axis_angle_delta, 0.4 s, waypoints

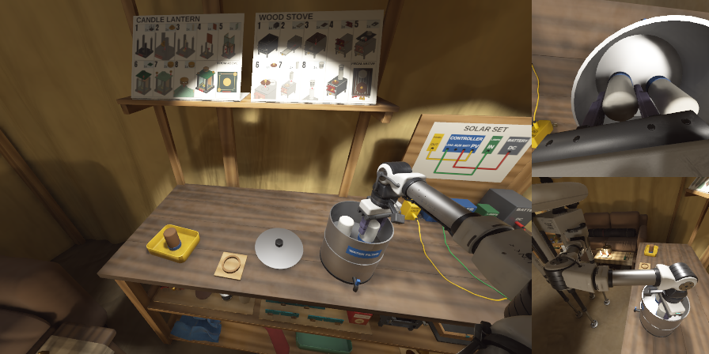R 796 -162 178, 0 1 -100, -50 87 1, 47. Base. Camera 254 29 677, 80 27 -54, 32 -95 0

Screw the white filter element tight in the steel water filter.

position: 0.0 0.0 -0.1; rotation: -0.01 0.02 -1.00 47.8; gripper: 3.7
base: 0.0 0.0 0.0
